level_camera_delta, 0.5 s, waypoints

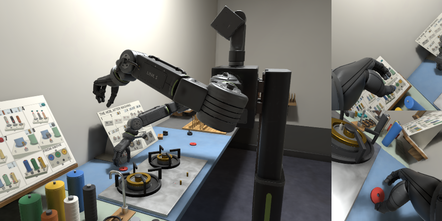R -214 516 1156, 0 100 0, -65 0 -76, 55, tips 13 6 105, 20 73 105, 6 73 105, -8 34 56, -18 33 50. L -205 149 827, -29 94 20, 76 35 -55, 22, tips 13 -22 104, 20 -56 105, 5 -56 105, -8 -34 55, -18 -33 50. Base. Camera 555, 0 21 98, 100 0 0

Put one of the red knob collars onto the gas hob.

R500530500500500500501t500500500i500500500m500500500r500500500l500500500 L500500500500500500499t500500500m500500499r500500500l500500500 B500500500
